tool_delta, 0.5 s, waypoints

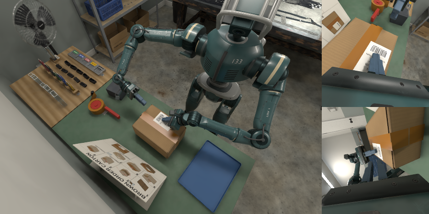R -124 783 512, 72 34 -60, -26 94 22, 13. L -5 829 422, -71 64 31, 40 0 92, 0. Base. Camera 1830, -3 85 52, 100 3 0

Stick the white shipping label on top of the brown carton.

R501500495499499501500 L524513537499499500500 B500500500
